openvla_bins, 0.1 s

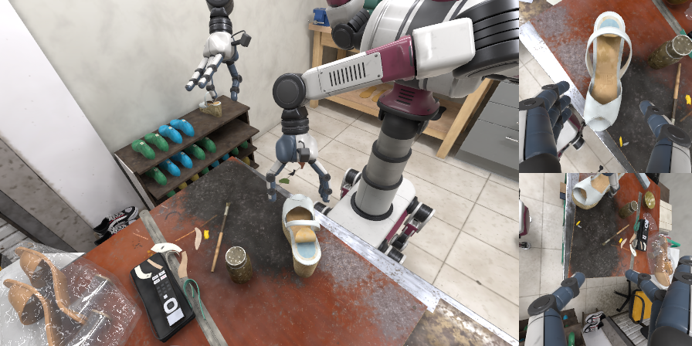R -95 -214 681, 3 98 17, -57 16 -81, 60, tips 0 -40 145, 23 101 131, 0 37 147, -23 99 132. L 92 49 601, 9 95 31, -100 8 5, 104, tips 0 62 145, 23 -60 147, 0 -60 147, -23 -60 147. Camera 594, -9 -70 -71

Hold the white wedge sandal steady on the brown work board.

128 128 128 128 128 128 121 128 128 128 128 128 128 128 127 128 128 128 128 128 128 128 128 128 128 208 128 126 128 128 129 128 128 129 128 128 129 128
